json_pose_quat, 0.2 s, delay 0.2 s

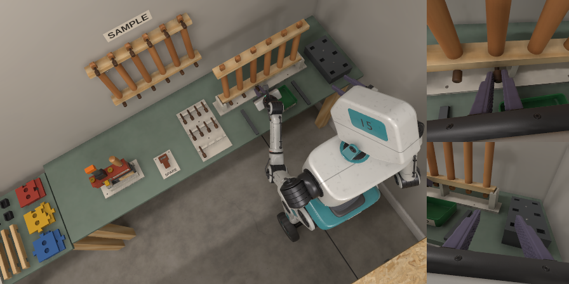R 420 -297 135, 95 17 -26, 17 -98 0, 70. L 626 45 77, 75 -11 -65, -1 -99 16, 16. Base. Camera -54 480 1631, 33 -6 -94, -48 -87 -12
{"right": {"position": [0.420, -0.297, 0.135], "rotation": [0.053, -0.791, -0.069, -0.606], "gripper": 0.070}, "left": {"position": [0.626, 0.045, 0.077], "rotation": [0.074, 0.908, 0.028, 0.411], "gripper": 0.016}, "base": [0.000, 0.000, 0.000]}

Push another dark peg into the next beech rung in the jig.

{"right": {"position": [0.421, -0.297, 0.134], "rotation": [0.053, -0.791, -0.069, -0.605]}, "left": {"position": [0.639, 0.045, 0.078], "rotation": [0.075, 0.906, 0.028, 0.416], "gripper": 0.000}}
